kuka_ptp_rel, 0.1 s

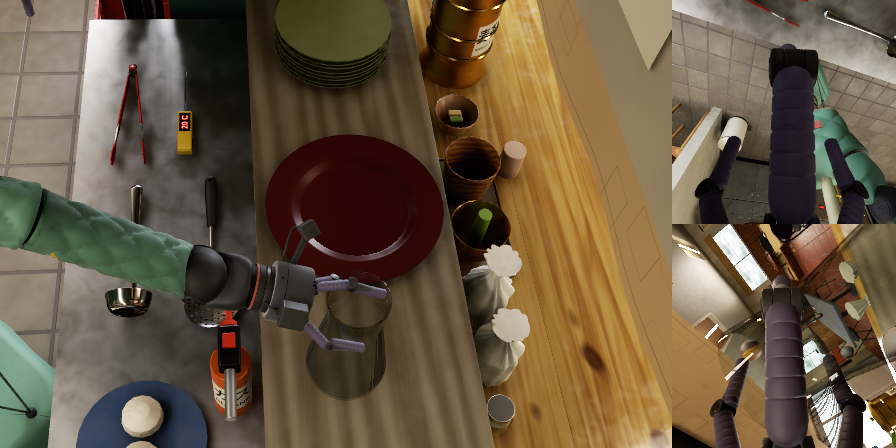R joints 55 11 25 74 0 -23 78, 471 -846 199, 58 -78 -24, -15 20 -97, 92. L joints -35 41 2 63 -16 87 38, 541 -86 259, 0 0 -100, 0 -100 0, 102. Torso joints 266. Camera -11 -1088 1235, 45 30 -84, 64 -77 7

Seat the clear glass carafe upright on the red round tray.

R: PTP_REL {A1 -0.01, A2 0.05, A3 0.03, A4 -0.03, A5 -0.03, A6 -0.18, A7 0.01}
R: GRIP(70.9)
L: PTP_REL {A1 0.00, A2 0.05, A3 -0.01, A4 -0.05, A5 0.00, A6 0.02, A7 0.00}
